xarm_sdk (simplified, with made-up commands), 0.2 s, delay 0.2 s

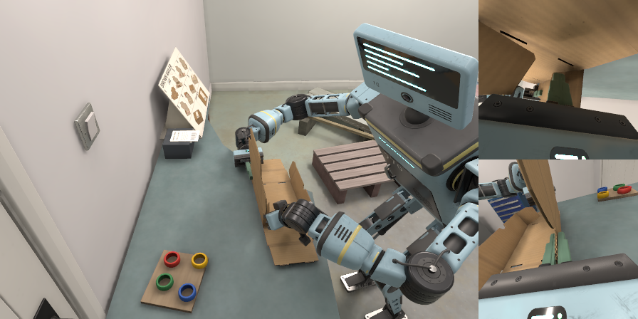R 590 -206 51, 17 98 -10, 98 -18 -3, 2. L 592 -16 38, 9 -71 -70, 99 15 -2, 0. Base. Camera 906 652 864, -23 -74 -63, -95 31 -2
right.set_servo_cartesian([589.5, -206.5, 51.4, -162.4, -83.9, 62.2])
right.set_gripper_position(19)
left.set_servo_cartesian([592.5, -16.0, 38.3, -178.7, 45.5, 99.4])
left.set_gripper_position(0)
base.move(0.0, 0.0, 0.0)

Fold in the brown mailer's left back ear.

right.set_servo_cartesian([589.2, -203.7, 49.4, -166.6, -82.9, 66.8])
right.set_gripper_position(28)
left.set_servo_cartesian([593.4, 52.5, 44.7, -179.2, 44.8, 83.8])
base.move(-0.1, 0.0, 0.0)
